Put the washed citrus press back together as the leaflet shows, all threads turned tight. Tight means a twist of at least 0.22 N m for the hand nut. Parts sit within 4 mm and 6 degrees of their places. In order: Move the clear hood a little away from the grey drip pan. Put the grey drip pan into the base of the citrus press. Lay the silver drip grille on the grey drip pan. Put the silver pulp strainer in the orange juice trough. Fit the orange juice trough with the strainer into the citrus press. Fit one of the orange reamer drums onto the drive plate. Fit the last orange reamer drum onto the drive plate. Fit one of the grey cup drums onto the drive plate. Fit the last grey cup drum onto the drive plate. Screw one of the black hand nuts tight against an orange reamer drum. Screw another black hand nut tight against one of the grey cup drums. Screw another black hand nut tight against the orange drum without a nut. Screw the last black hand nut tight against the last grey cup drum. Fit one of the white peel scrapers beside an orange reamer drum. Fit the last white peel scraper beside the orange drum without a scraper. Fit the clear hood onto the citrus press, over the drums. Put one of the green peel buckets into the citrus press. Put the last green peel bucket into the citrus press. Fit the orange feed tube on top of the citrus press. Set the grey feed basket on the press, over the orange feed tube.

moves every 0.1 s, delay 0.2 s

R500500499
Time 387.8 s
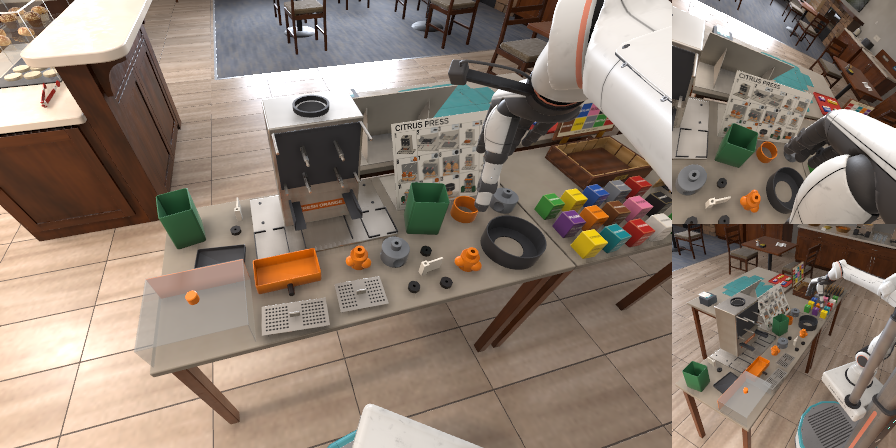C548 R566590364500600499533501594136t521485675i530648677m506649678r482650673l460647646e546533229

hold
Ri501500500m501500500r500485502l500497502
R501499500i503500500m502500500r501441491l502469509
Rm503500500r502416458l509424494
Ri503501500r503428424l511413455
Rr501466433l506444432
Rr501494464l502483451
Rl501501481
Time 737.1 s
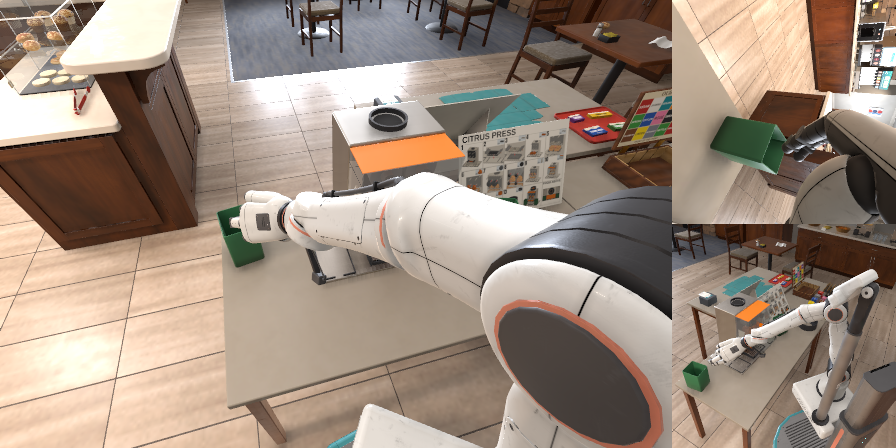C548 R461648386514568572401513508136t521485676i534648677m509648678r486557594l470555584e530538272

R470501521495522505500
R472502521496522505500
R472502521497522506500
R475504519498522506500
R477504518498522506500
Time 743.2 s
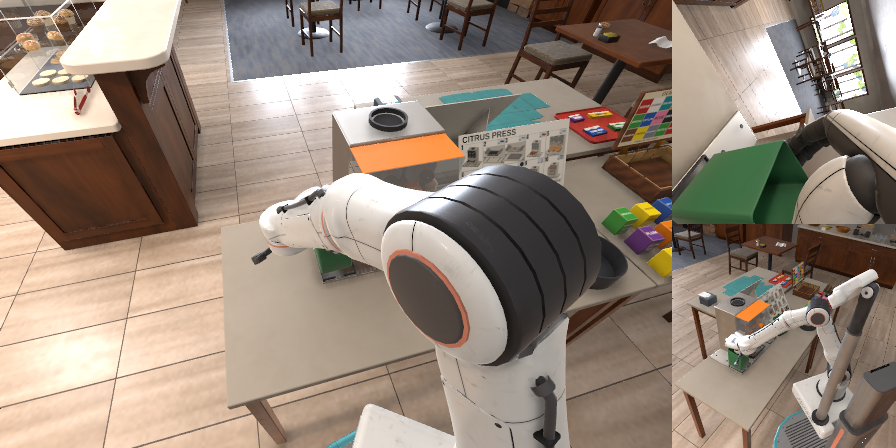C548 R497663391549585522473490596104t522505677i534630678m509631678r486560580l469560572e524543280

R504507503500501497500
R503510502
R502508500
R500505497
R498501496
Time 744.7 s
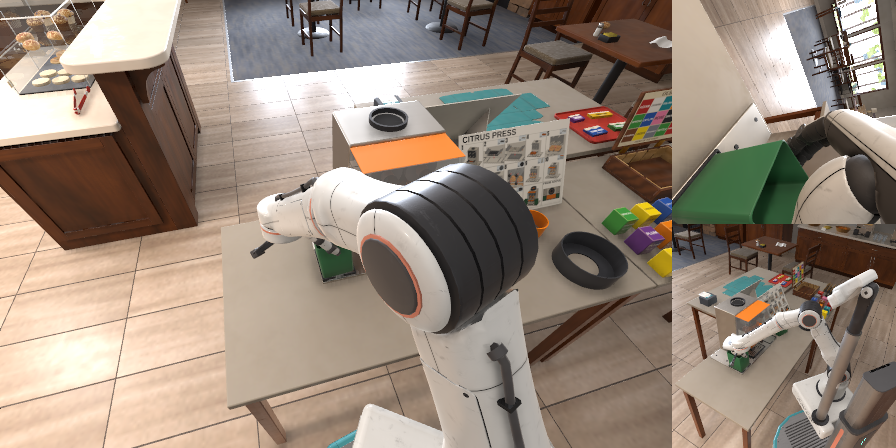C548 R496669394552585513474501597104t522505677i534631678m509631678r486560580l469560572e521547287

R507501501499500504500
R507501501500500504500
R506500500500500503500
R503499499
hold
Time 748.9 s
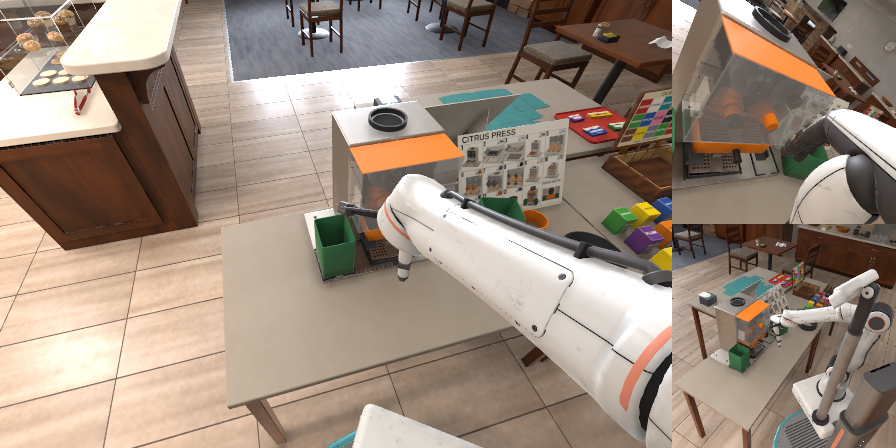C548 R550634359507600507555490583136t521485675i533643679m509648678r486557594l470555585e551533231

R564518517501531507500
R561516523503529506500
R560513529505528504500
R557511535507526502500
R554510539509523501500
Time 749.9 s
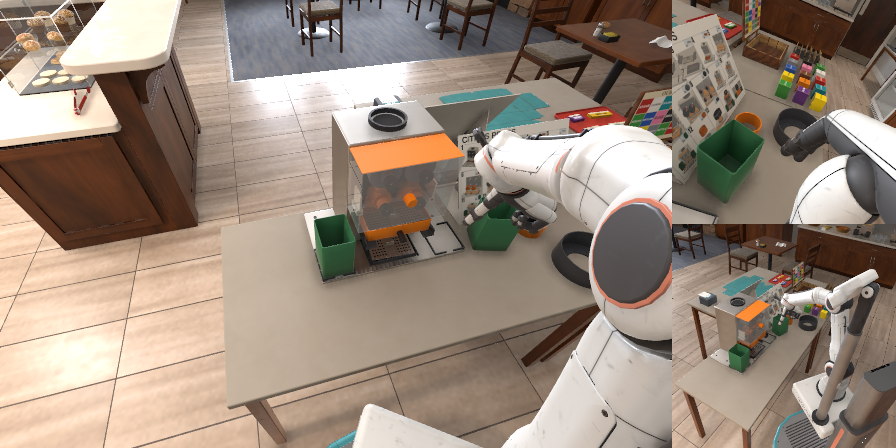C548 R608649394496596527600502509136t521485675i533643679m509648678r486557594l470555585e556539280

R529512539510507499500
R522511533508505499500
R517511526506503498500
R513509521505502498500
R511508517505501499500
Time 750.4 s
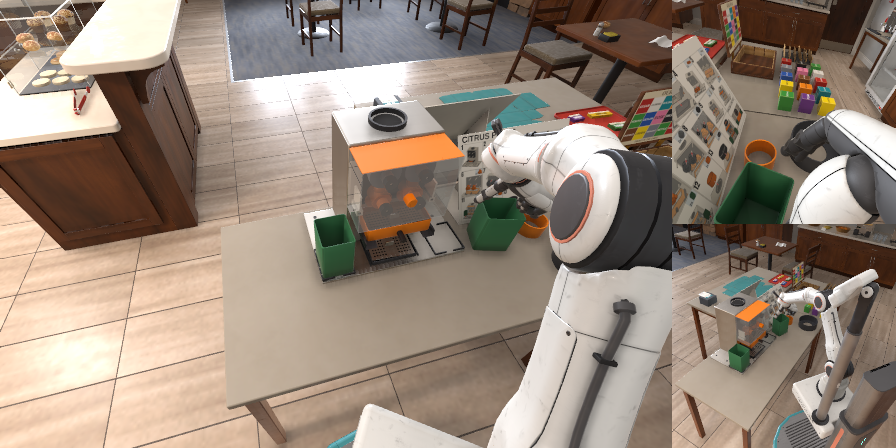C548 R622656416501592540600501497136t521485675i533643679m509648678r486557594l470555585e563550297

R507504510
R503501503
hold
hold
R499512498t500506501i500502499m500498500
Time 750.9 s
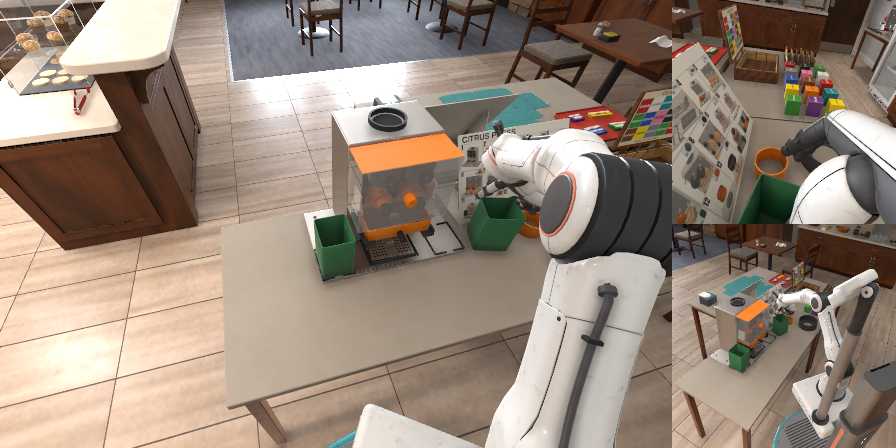C548 R625658420501590543600500496136t521485675i533643679m509648678r486557594l470555585e565553301

R498525498t500508501i500499499m500495500
R498529498t500508501i500500499
R499523498t500506500i501503498m500495500
R499519498t500505500i501506498m500495500
R500516499t500504500m500495500
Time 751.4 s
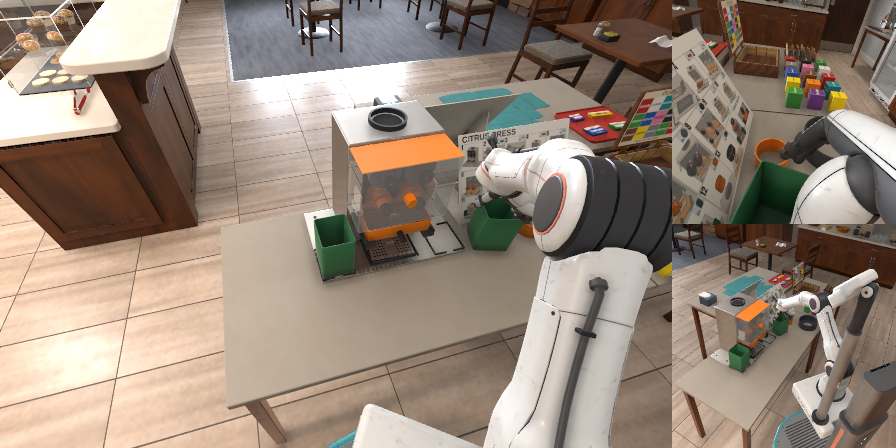C548 R624669420501590543600500497124t521495677i533636681m509643678r486557594l470555585e565557304

R500509499t500505500i500511497m500495500
Rt500505500m500495500
Rt500505500m500495500
Rt500499500m500495500
Rm500495500
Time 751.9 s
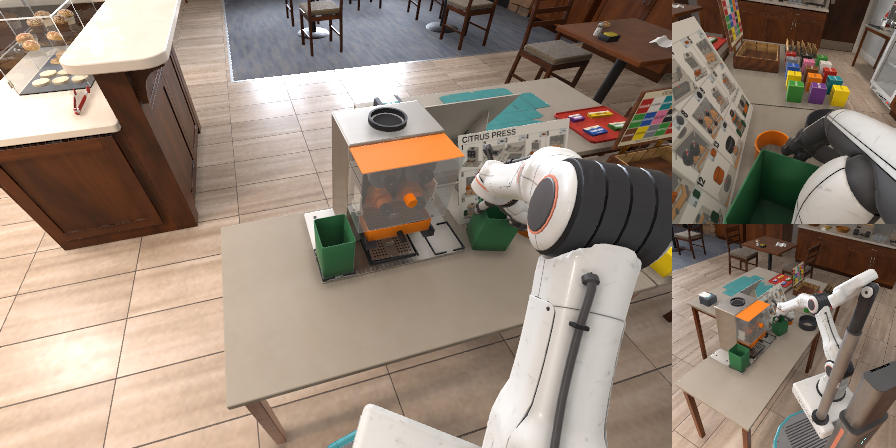C548 R624673420502590543600500496117t521502677i533647678m509634678r486557594l470555585e566559306

Rm500495500
Rt500501500m501500500
Rt501514501i500494502m500496500r500500498l500500498
Rt501526500i500488503m500490499r500500496l501500496
Rt501533499i499484504m500485499l501501496
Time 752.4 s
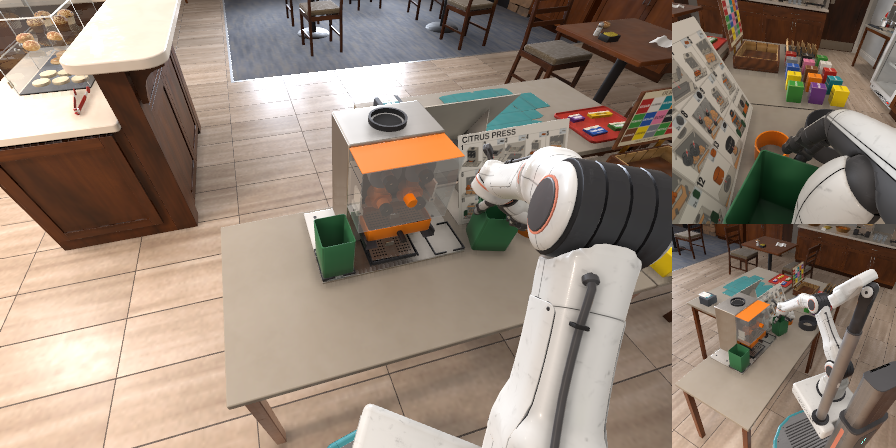C548 R624673420502590543600500496115t521502677i533646678m509631678r486557593l470555584e566559306

Rt500529499m500482498r500500496l501501496
Rt500529498i500490501m500478498r499500496l501501496
R500497499r499500496
R500486499r500501496l500501497
R500474499499499500500i500494501r500501496l500501497
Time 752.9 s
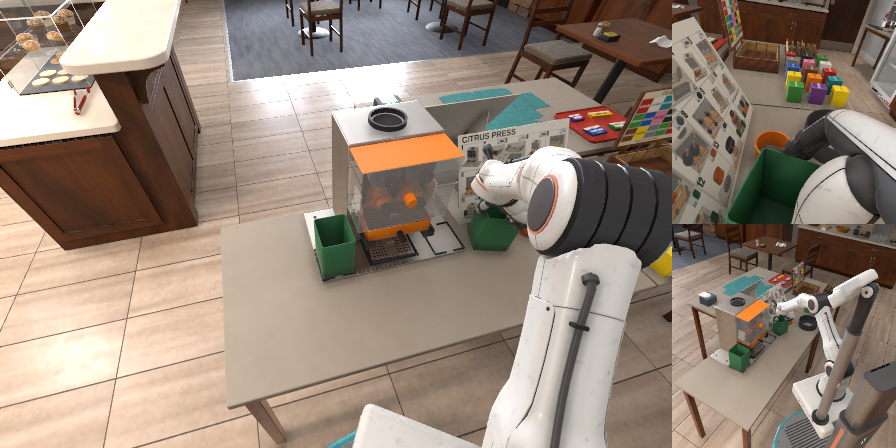C548 R624673420502590543600500496105t522507677i533634681m509632678r486557587l470557578e566559306

R498470499496497501500
R495475499492494502500m500478498r500501496l500501497
R492481501489490503500
R489486501487486504500
R488488500486483505500r499502498l500501499
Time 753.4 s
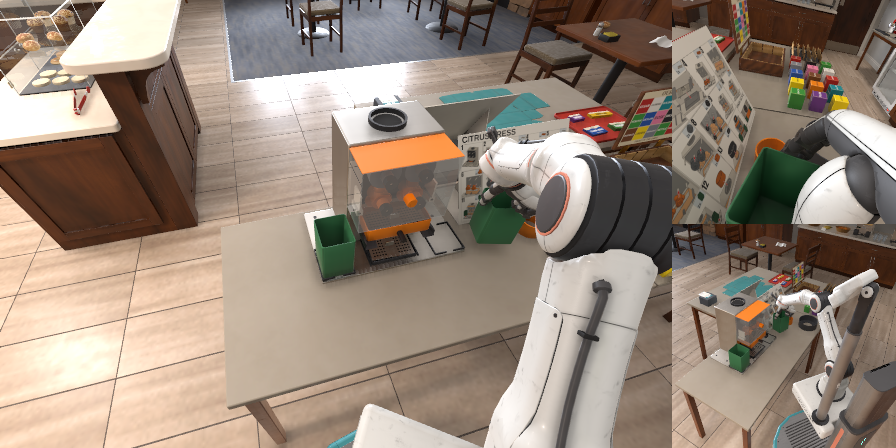C548 R622661419496594533600502505105t522508677i533635680m509632678r486559581l469558574e565555302

R488489500487481507500
R488491500488479509500
R487493500490476510500
R486495500493474511500
R487496500496473512500
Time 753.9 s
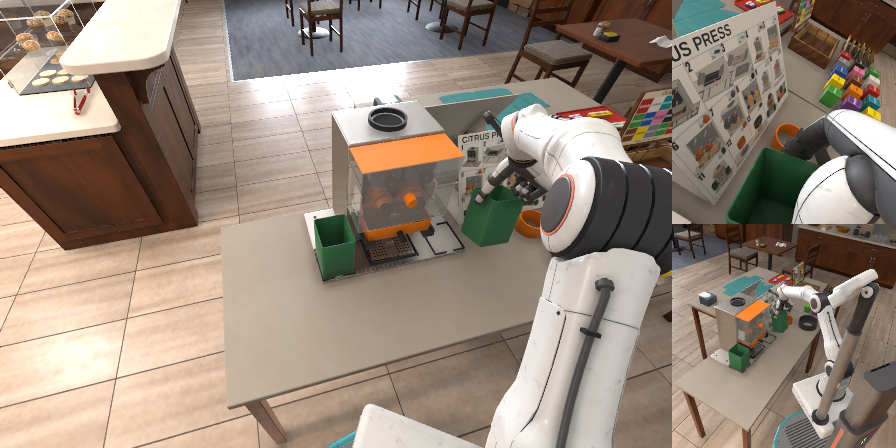C548 R612657418474596502587523543105t522508677i533635680m509632678r486560580l469560573e568557304

R488498500498472512500
R488500499501471512500t499529498r500501499
R486502498505470512500
R487503498508470512500
R487504498511470512500
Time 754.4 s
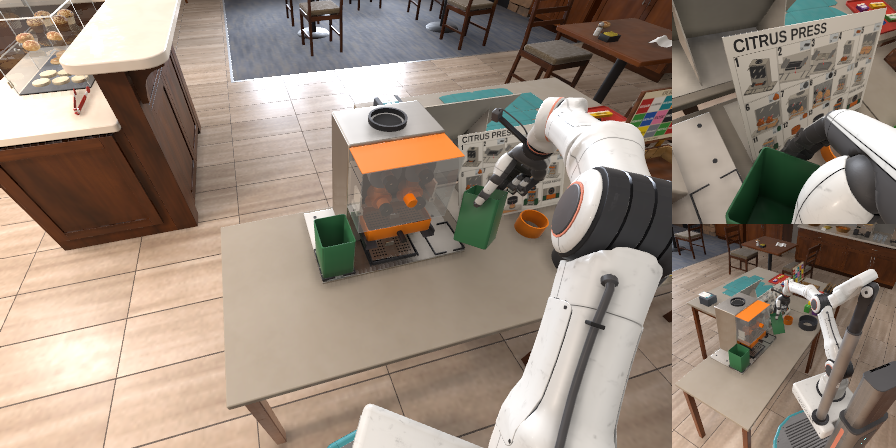C548 R604657418460590484551537578105t522508677i533635680m509632678r486561579l469560572e576563307

R487506497513471512500
R487508496516473511500
R487508496519474511500
R489509496519479510500
R491508497518484508500
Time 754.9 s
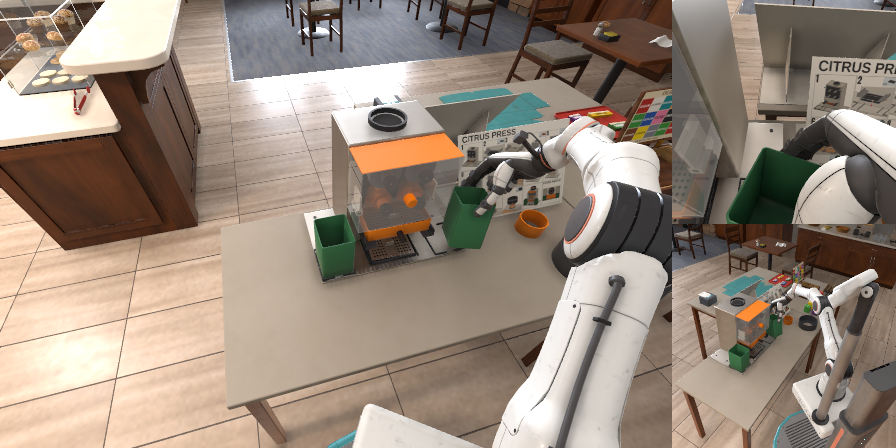C548 R596660417453587482494517598105t521508677i533635680m509632678r486561579l469560572e584571309

R492507496515489507500
R494506496511493505500
R497504497506496503500
R499501498502499502500
hold
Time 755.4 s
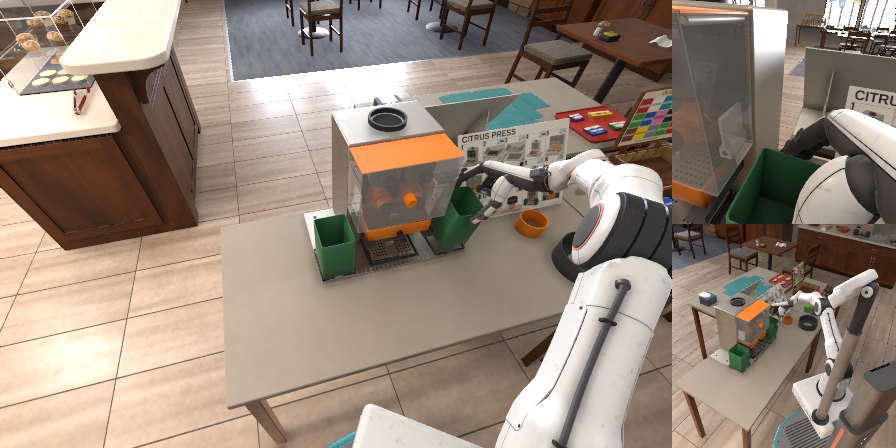C548 R592663417448585494473491596105t521507677i533634680m509632678r486561579l469560572e588574309

hold
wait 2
R497503501
R494508503500499500500
R495511502
R499509499
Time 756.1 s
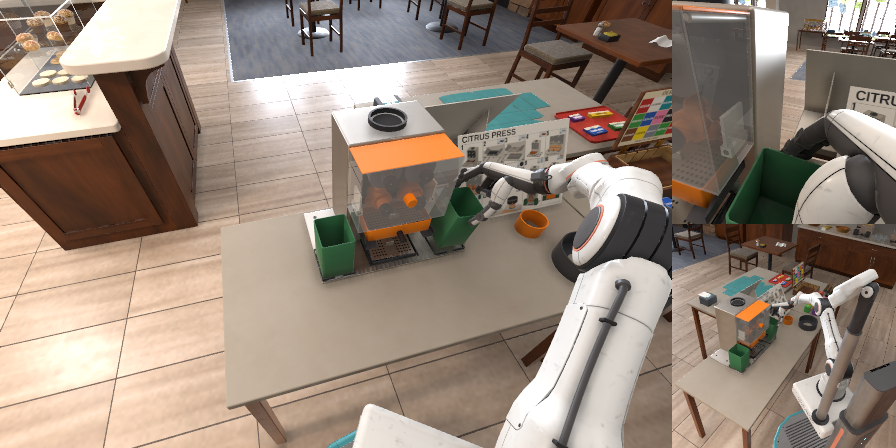C548 R591664417447584494474490596105t521507677i533634680m509632678r486561579l469560572e588576310

R502504497
R504501497
R505500497
R505499498
R502499502498500499500
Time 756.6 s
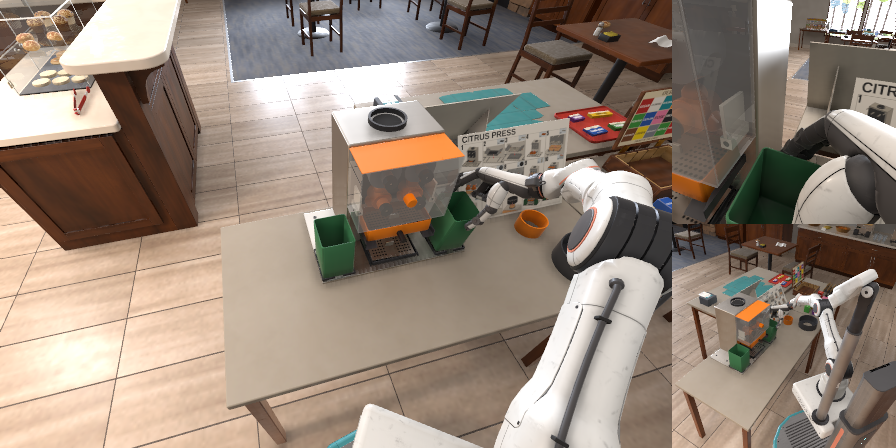C548 R592668417447584493473490596105t521507677i533634680m509632678r486561579l469560572e589577310

R499501506495500498500
R496502508494500497500
R496501508495500497500
R495500504497500496500
R494500500500500496500
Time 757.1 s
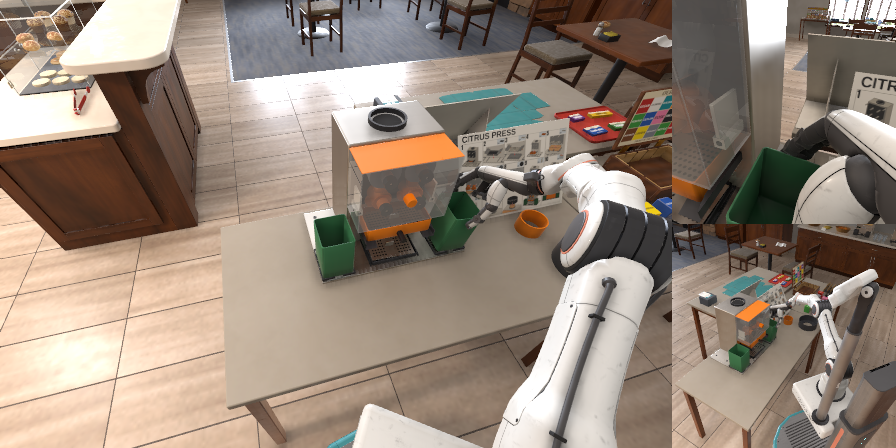C548 R592669419449585488473498596105t521508677i533634680m509632678r486561579l469560572e588582314

R494499498502500496500
R495499497502500496500
R494500497501500496500
R493501498501500496500
R494501498501500497500
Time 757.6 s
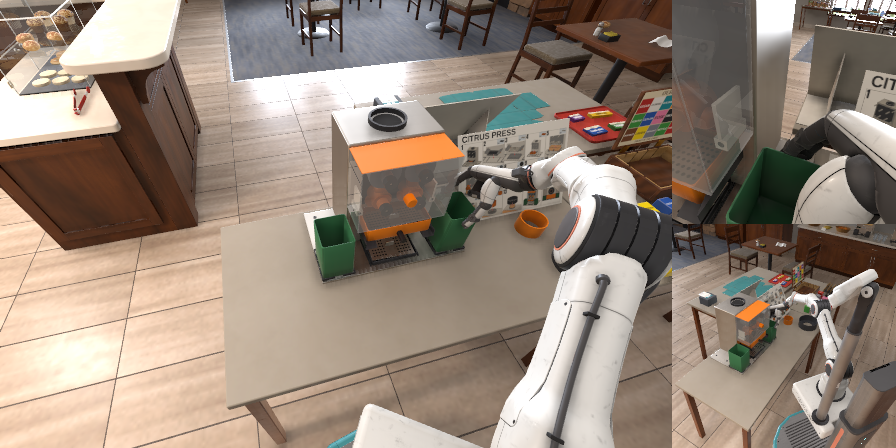C548 R589670420455588487473500596105t521508677i533634680m509632678r486561579l469560572e585576312

hold
hold
hold
R499500499t500515500i500497500m500489500
R499500499500501500500t499500500i500499500m500499500
Rt500499500i500501500m500501500
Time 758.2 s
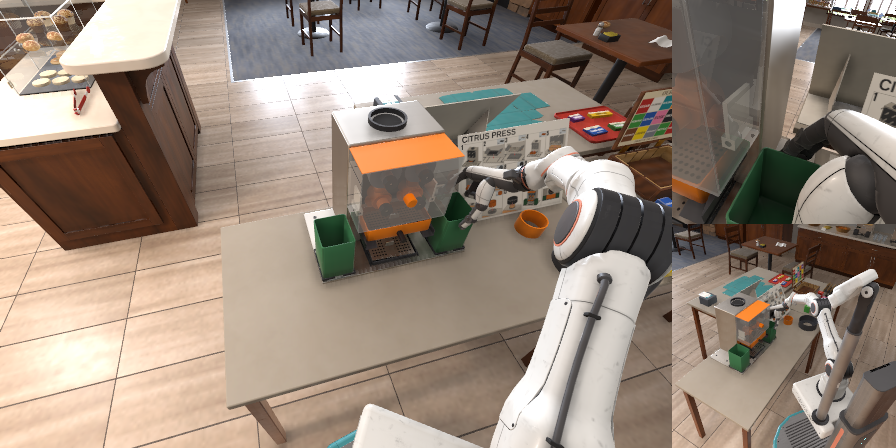C548 R588671419458590488473500596105t521507677i533634680m509632678r486561579l469560572e584574312

Rt500499500i500500501m500502500
R500500499500499500500t500499500i500499501m500502500
Rt500498500i500502500m500502500
R500499498t500489500i500506498m500505500r500498505l501497503
R500496498t500486499i500510497l500498504
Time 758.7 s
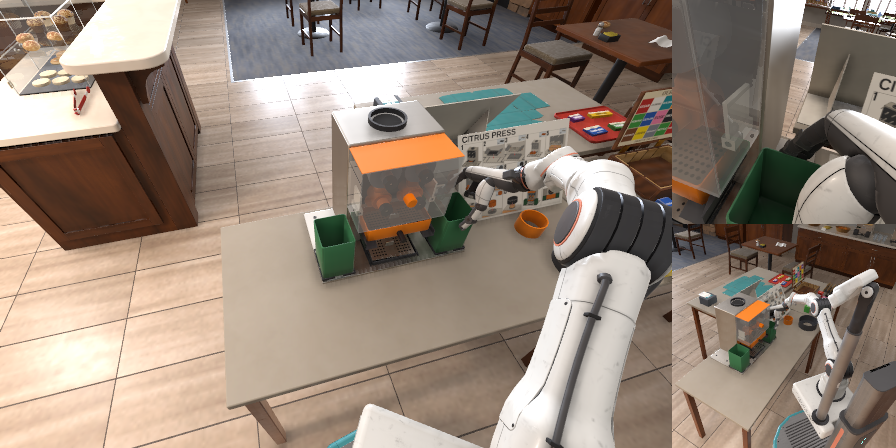C548 R587671419458590488473500596111t521504677i534638680m509635678r486561579l469560572e584574312

R500485497t501490499i500512496r500498510l501497508
R501473494t501498500i500513496r500499508l500500505
R504468485i500506498r500500505l501499503
R506473476i500502499r500500503l501500502
R506481476t500501500i500498501r500500503l501500502
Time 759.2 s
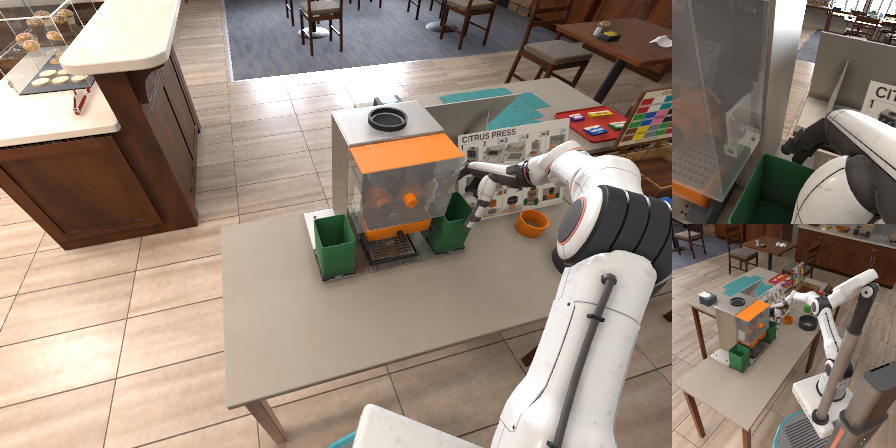C548 R588663417458590488473500596131t521492676i534648677m509640678r486558590l469557580e583568308

R505487480i500498501l500500502
R503494489i500499500r500499502l500500503
R500498496
R499500499i500499499
Ri501505498l501499501
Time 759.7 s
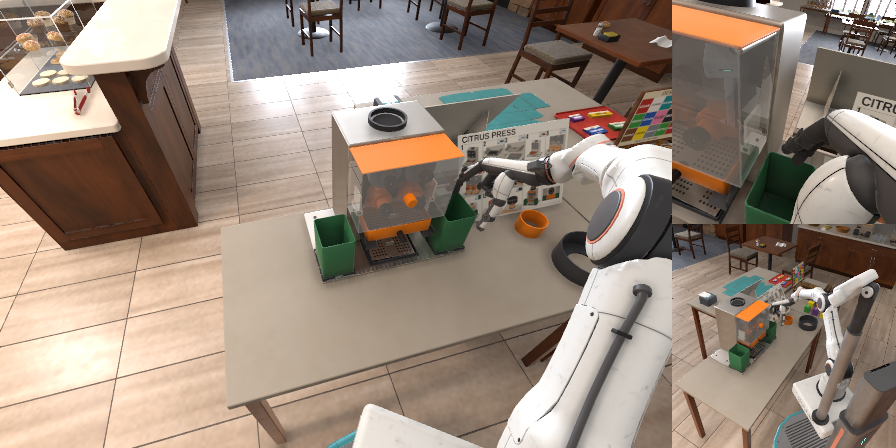C548 R591656409458590489473500596127t522493676i533643679m509640678r486557593l469556583e582562302

R502499500501500499500t500503500i501505498m500497500
R512499503503499495500t500506500i501500498m500495500
R524499507504497490500i500496498m500495500
R535500510506497486500m500496500
R541502512507496483500t500504500i500505499
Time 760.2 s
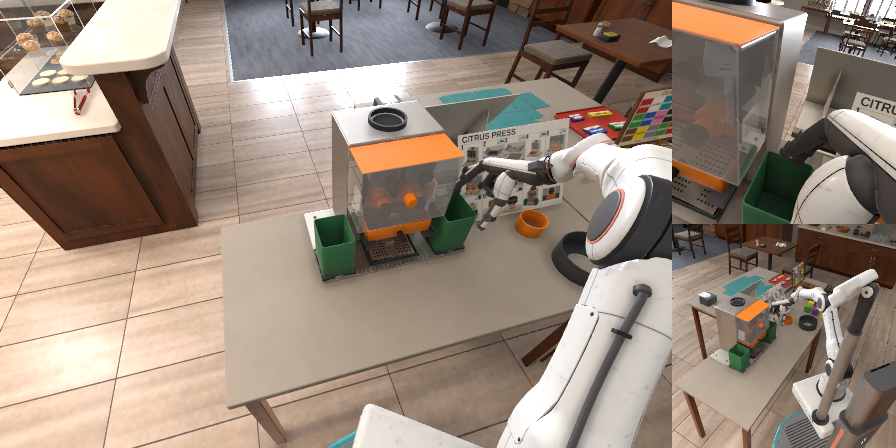C548 R594656410463592490472499596118t522498677i534639680m509636678r486557594l470555585e583563303

R546505513508496480500t500509501i500502501m500495500r500501497l500501497
R549509515510496479500t499500500i500497500m500500501r499500500l500501500
R550513515510495478500m500501500r500500501l500500501
R551517515510495478500
R550521516510495478500
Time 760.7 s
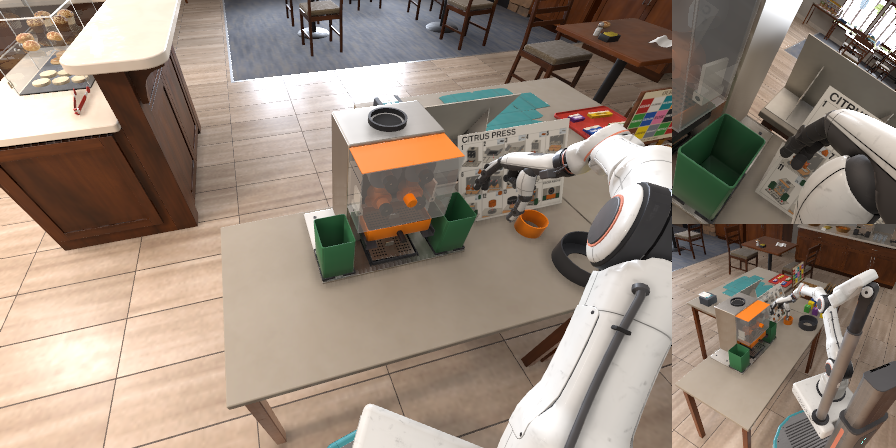C548 R620660418496600502463496593109t521504677i533635679m509632678r486557593l470556584e587568305

R550524515510495478500t500499500
R546525513509496479500
R543525512509497481500
R536524510508497484500
R530522508506497486500
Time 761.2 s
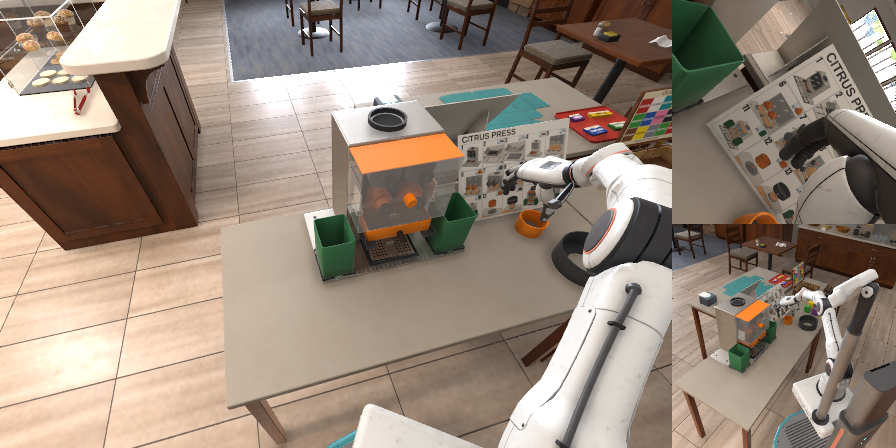C548 R651674428534592521453498588113t521500677i533634678m509634678r486557594l470555585e593578308

R524517506505498488500
R518513504504499491500
R510507502503499495500
R503502500
hold
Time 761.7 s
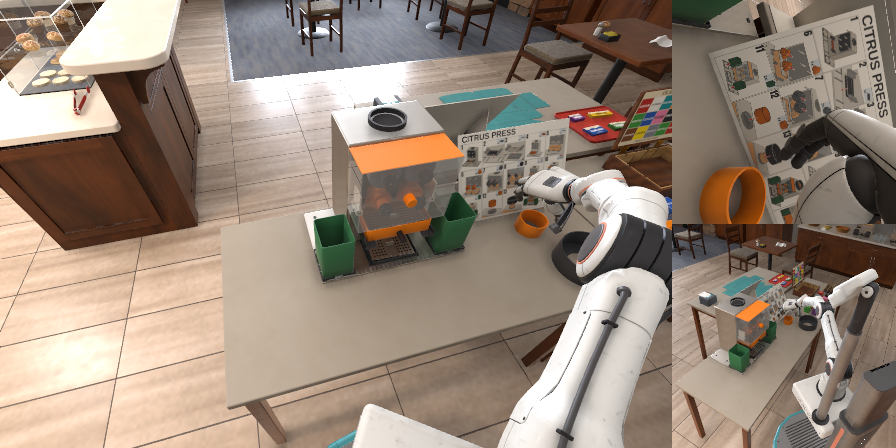C548 R663682432549583528450500586113t521500677i533634678m509634678r486557594l470555585e596585310

hold
hold
hold
R499499500
hold
hold
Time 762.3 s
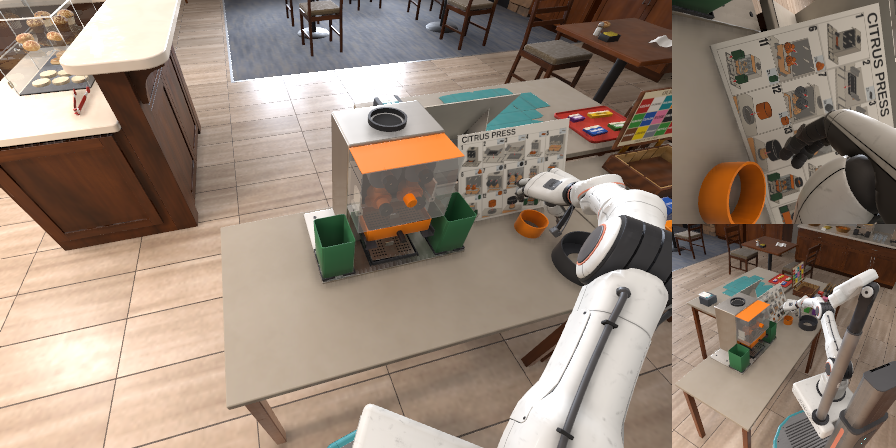C548 R663683432549582529449500586113t521500677i533634678m509634678r486557594l470555585e596585310

R499499499
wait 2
R499511499t500505500i500495500m500495500
R500523498500500499500
R500528498i500495500m500495500
R499522499t500505500i500495500m500495500
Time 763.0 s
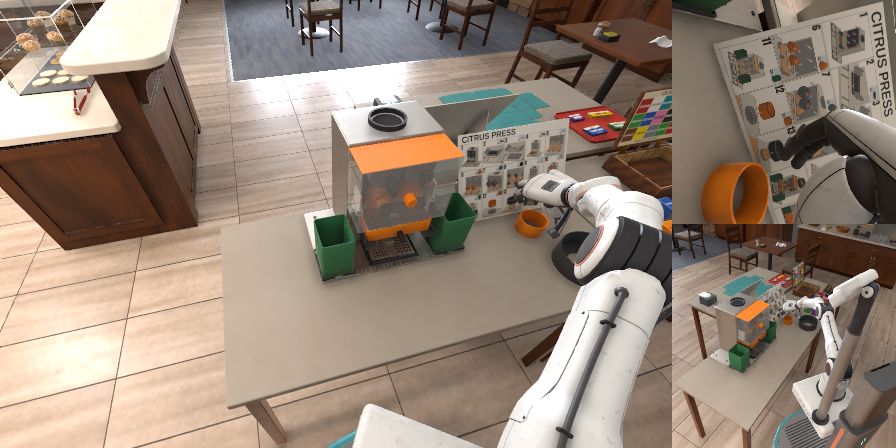C548 R663688432549582529449500586105t521503677i533630678m509630678r486557594l470555585e597588311

R499518499t500505500i500495500m500495500
R500515499i500495500m500495500
R500509499t500504500i500495500m500495500
Rt500504500i500495500m500495500
Rt500504500i500495500m500495500
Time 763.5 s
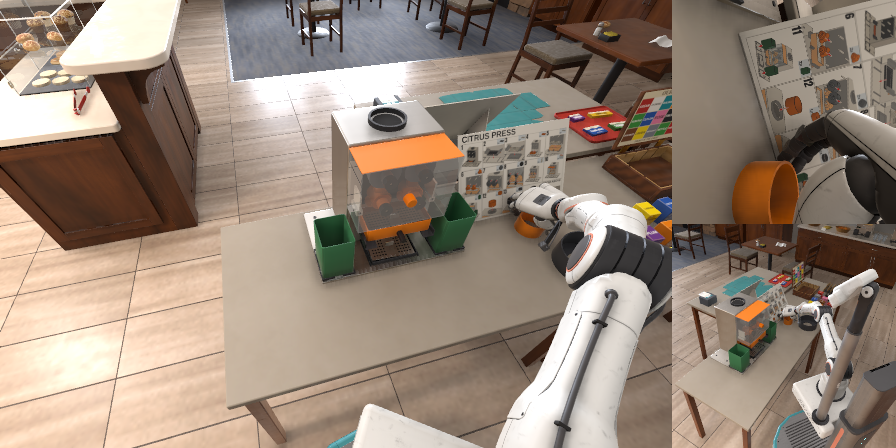C548 R663698432550582529449500586091t521510677i533622678m509622678r486557594l470555585e598593313

Rt500504500i500495500m500495500
Rt500504500i500495500m500495500
Rt500499500i501500500m500495500
Rt501511500i500496500r500500498l501500498
Rt501524498i499490499m500491498r500500496l501500496
Rt502535496i499485499m500487497r500500496
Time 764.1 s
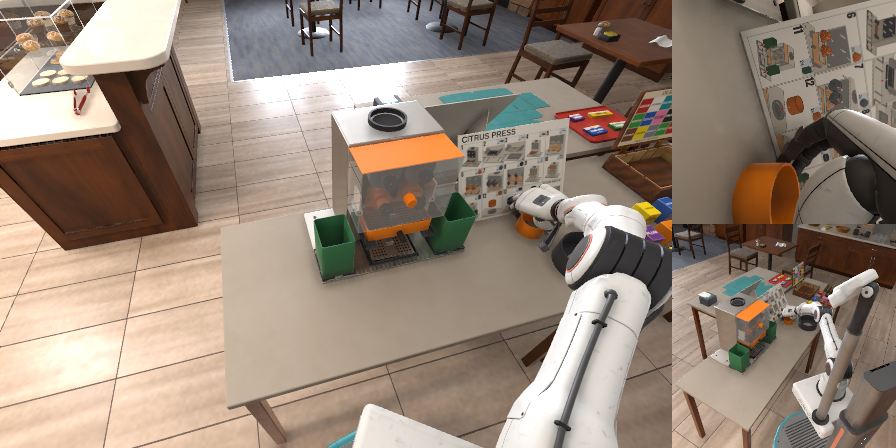C548 R663698432550582529449500586084t521511677i534617678m509616678r486557594l470555585e598593313

Rt502532496m500486497r500500496l501501496
Rt502533495i499482498m500483496r500500496l501501496
Rr500500496
Rr500501496l500501497
Rm499483497r500501496l500501497
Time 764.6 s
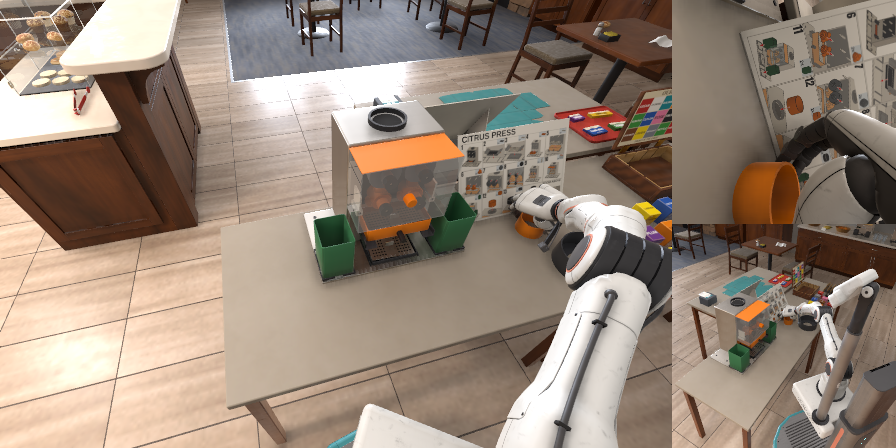C548 R663698432550582529449500586080t521515677i534616678m509616678r486557587l470556578e598593313

R499496499
R498484500r499501496l500501497
R497470500
R492459500501499500500
R485454499501498500500r500502498l500501498
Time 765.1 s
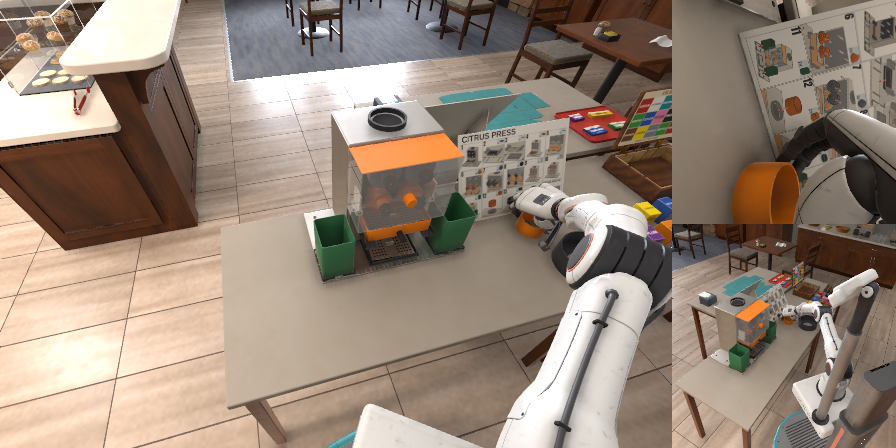C548 R663693432550582529449500586080t521515677i534616678m509616678r486558582l470558574e597589312

R478448500500496500500
R473443500500495500500
R470441500501495501500r499502499
R468441500501495501500
R466442500501494500500
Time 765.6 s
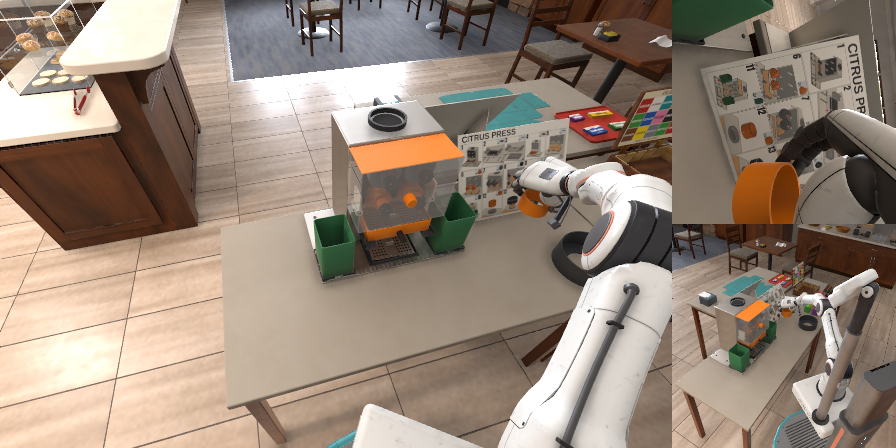C548 R653666433548581534444499583080t521515677i534616678m509616678r486560580l469559572e589570306

R465442500501494500500
R465443500501494501500
R463444500500494501500
R462445500501494500500
R460445501501493500500
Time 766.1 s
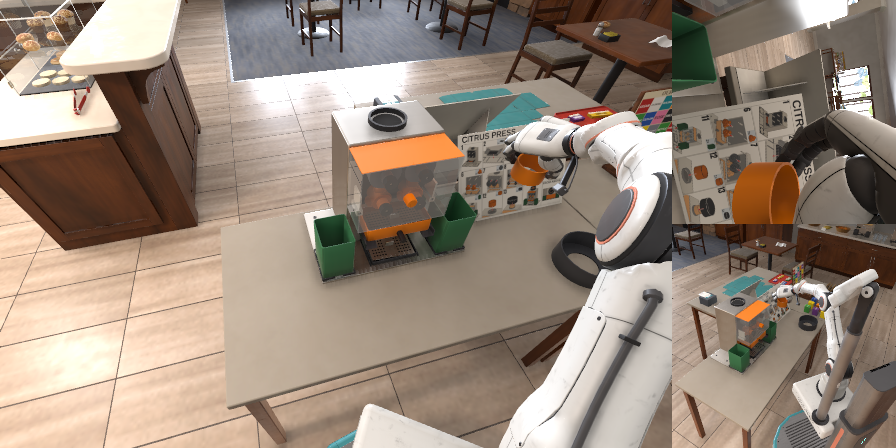C548 R634635434544579542435496576080t521515677i534616678m509616678r485561579l469559572e578555297

R458447500501493501500
R456449501502492501500
R455452501502492500500
R452454501502491500500
R448457501502491500500
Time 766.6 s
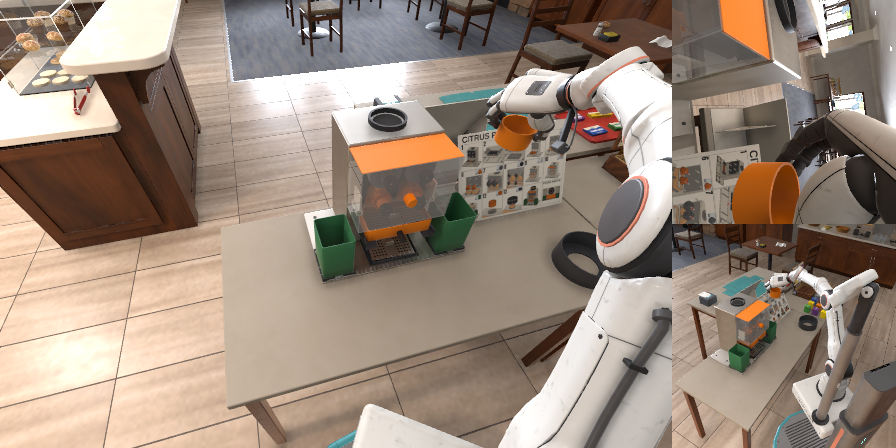C548 R611607435538578550425494566080t521515677i534616678m509616678r485561579l469559572e569547290

R446462501502490500500
R443469501502490501500
R441474502503489501500
R439483502503489500500
R438491502503489500500
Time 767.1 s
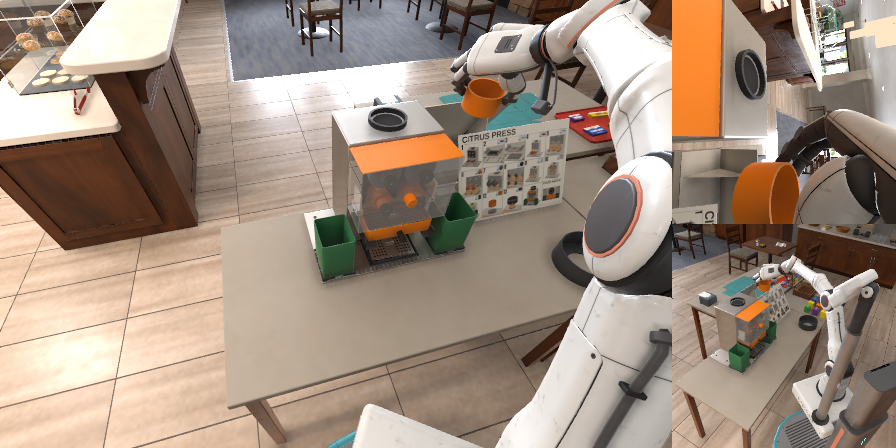C548 R581587437529575559415492552080t521515677i534616678m509616678r485561579l469559572e561543286

R438500502503488501500
R441507502503489501500
R448514501503490500500
R456516500503491500500
R467515500502493501500
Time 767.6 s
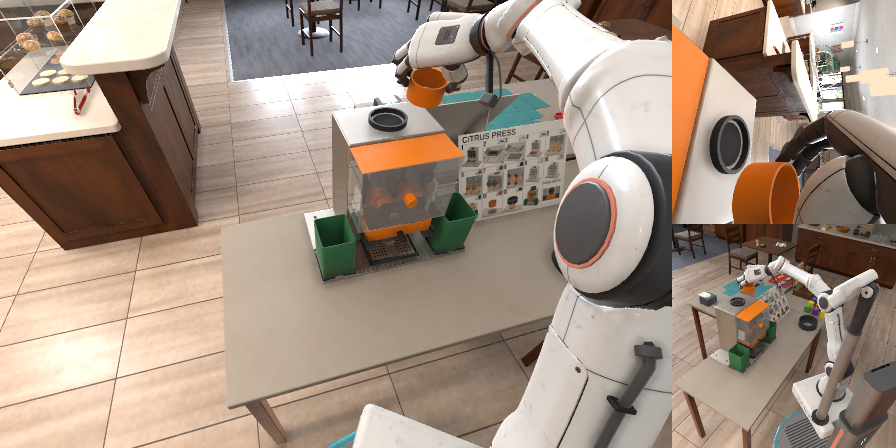C548 R548586439517572568406491533080t521515676i534616678m509616678r485561579l469559572e554541285

R476513500501495501500t501533495
R488507499
hold
hold
hold
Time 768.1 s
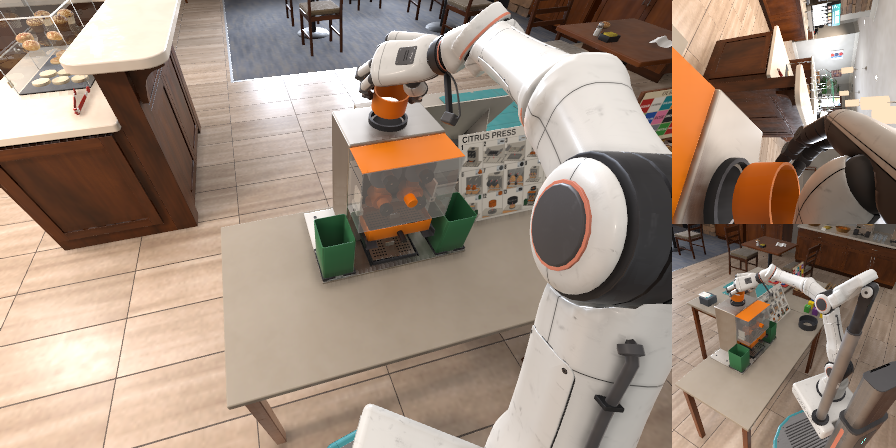C548 R533592439511570571403490524080t521515676i534616678m509616678r485561579l469559572e552542286

R501499499
hold
hold
R502498498
hold
hold
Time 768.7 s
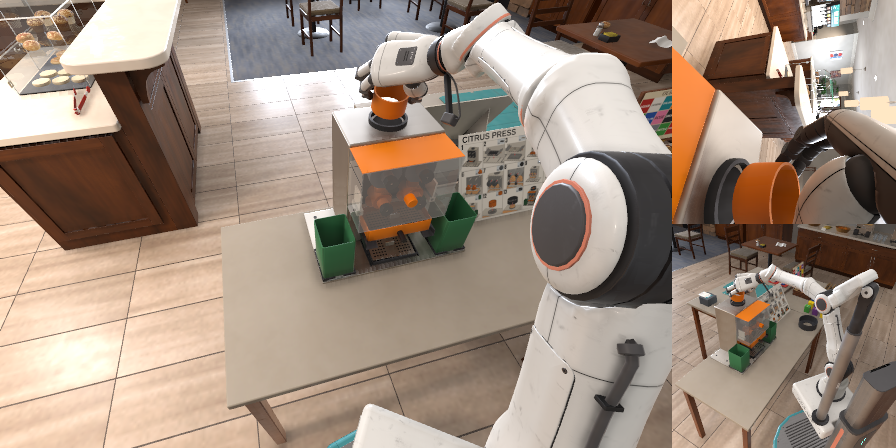C548 R533592439510570571404490524080t521515676i534616678m509616678r485561579l469559572e552542286

hold
R501504500
R501510501500500501500
R501513501
R501511499500500500500
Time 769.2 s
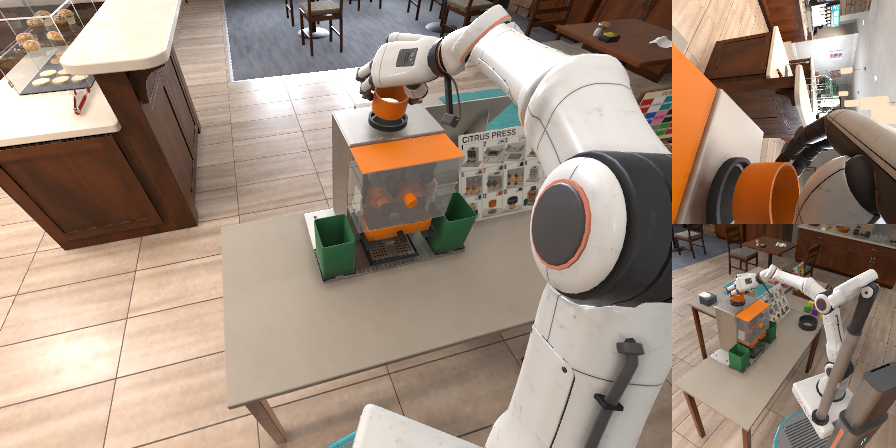C548 R534595440510570571404489524080t521515676i534616678m509616678r485561579l469559572e552542287

R501507497
R501504495
R502500494
R502499494499500500500
R501499498495500499500
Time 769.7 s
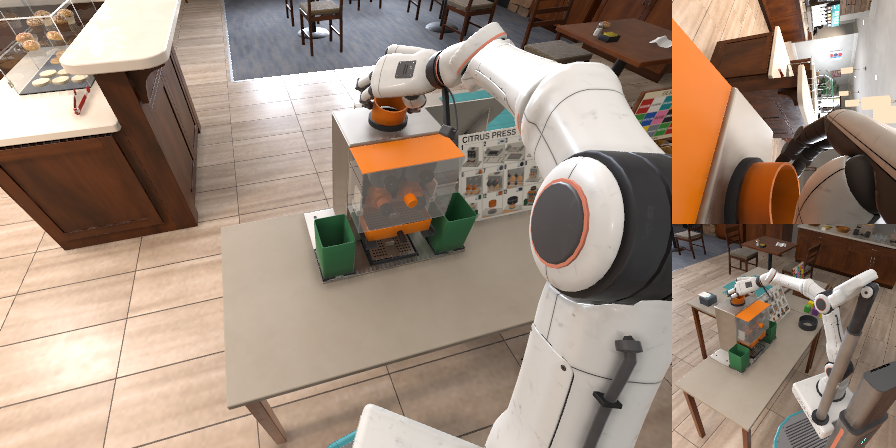C548 R534599439510570571404489524080t521515676i534616678m509616678r485561579l469559572e552542286

R500501502491500498500
R499501504490500497500
R499501503491500497500
R500501503492500498500
R500501502493500499500
